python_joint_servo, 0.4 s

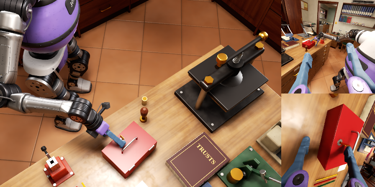R joints -7 54 20 97 -126 70 -64, 468 -597 65, 54 -7 -84, 70 -52 49, 100. L joints 55 19 -24 85 -57 88 -26, 486 62 374, -34 -94 -7, -86 28 43, 100. Torso joints 292. Camera 593 -1036 1161, -3 52 -86, 99 13 4
right.servo_j([-0.127, 0.941, 0.352, 1.689, -2.199, 1.224, -1.114])
right.gripper.move(0.100)
left.servo_j([0.956, 0.336, -0.411, 1.479, -1.002, 1.528, -0.455])
left.gripper.move(0.100)
torso.move(0.292)

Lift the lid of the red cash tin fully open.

right.servo_j([-0.045, 0.953, 0.282, 1.615, -2.196, 1.204, -1.133])
left.servo_j([0.956, 0.336, -0.411, 1.477, -1.001, 1.529, -0.456])
